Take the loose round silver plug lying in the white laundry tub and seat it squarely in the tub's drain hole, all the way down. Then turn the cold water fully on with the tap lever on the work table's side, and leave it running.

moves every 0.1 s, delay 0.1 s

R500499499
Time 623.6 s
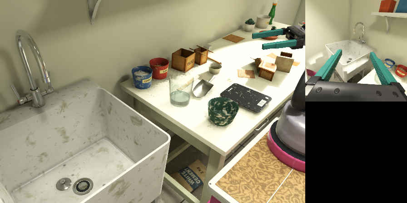C537 R583587441401515499499501600080e631489403

R493501501
R483505505500500499500
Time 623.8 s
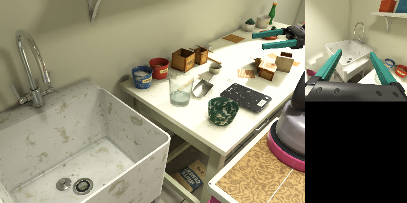C537 R583587442401515499499501600080e630489404

R470509510500500498500
R459512514500500497500
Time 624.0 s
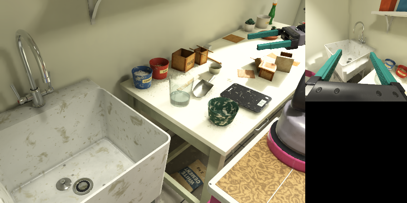C537 R577589444401516499499501600080e628490407

R450516515501500496500
R443519515501500495500
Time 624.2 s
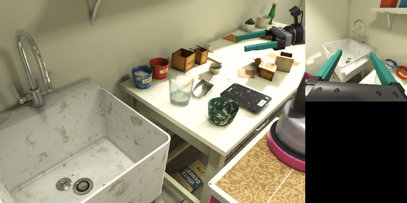C537 R566592448402519499499501600080e625491411

R439521513500501494500
R438521511500501494500
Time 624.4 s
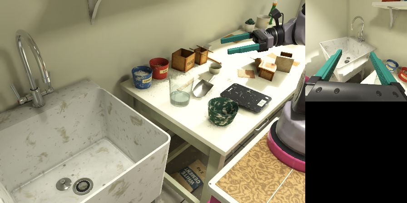C537 R553597451403522498499501600080e619492417

R436521507500501494500
R437522504501501494500e469508521
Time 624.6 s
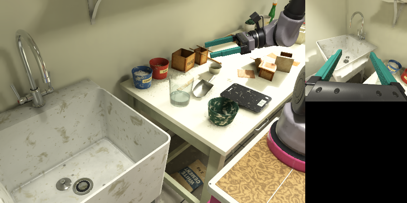C537 R540602453404526498499501600080e612494422

R436522500501501493500e467509519
R437522497501501493500
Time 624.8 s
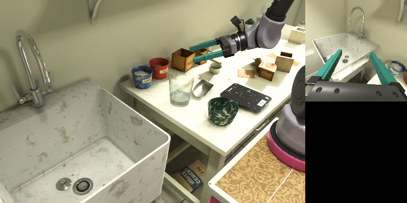C537 R526607454405531499499501600080e605496427

R437522493501501493500
R437523490500501493500
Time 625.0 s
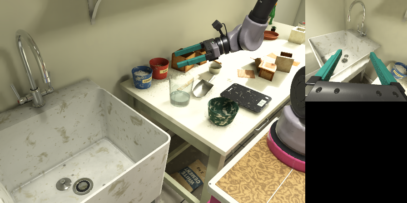C537 R513612453406535499499501600080e597498430

R438523487500501492500
R438522484501501492500
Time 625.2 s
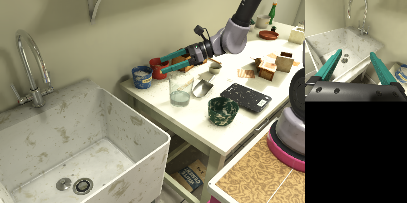C537 R500617450408540499499501600080e587501432

R439522480501501492500
R441522477501501492500e451512497
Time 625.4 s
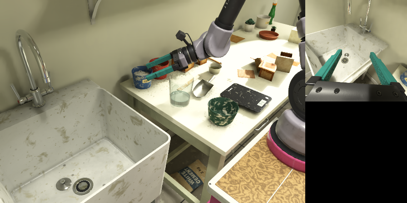C537 R486622447411545499500501600080e576503432

R442523475501501493500e451513494
R443523474501502493500e449514489
